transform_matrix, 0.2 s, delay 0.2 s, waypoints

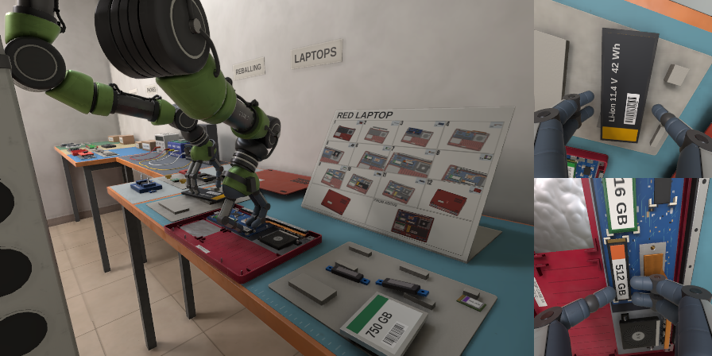R 297 -73 810, 5 0 -100, 100 2 4, 17, tips 0 -17 129, 12 17 131, -12 17 131. L 372 240 843, -2 -1 -100, 98 19 -2, 79, tips 0 49 146, 12 -47 147, -12 -48 147. Base. Camera -71 -600 1089, 62 75 -24, 76 -65 -5
right matrix: -0.022 0.999 0.045 0.297 1.000 0.022 -0.003 -0.073 -0.004 0.045 -0.999 0.810; gripper: 0.017; thumb: 0.000 -0.017 0.129; index: 0.012 0.017 0.131; middle: -0.012 0.017 0.131
left matrix: -0.189 0.982 -0.020 0.372 0.982 0.189 -0.008 0.240 -0.004 -0.021 -1.000 0.843; gripper: 0.079; thumb: 0.000 0.049 0.146; index: 0.012 -0.047 0.147; middle: -0.012 -0.048 0.147
base: 0.000 0.000 0.000

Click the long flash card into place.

right matrix: -0.012 0.999 0.053 0.297 1.000 0.012 0.002 -0.073 0.002 0.053 -0.999 0.820; gripper: 0.018; thumb: 0.000 -0.016 0.129
left matrix: -0.189 0.982 -0.020 0.372 0.982 0.189 -0.009 0.240 -0.005 -0.021 -1.000 0.843; gripper: 0.080; index: 0.012 -0.048 0.147
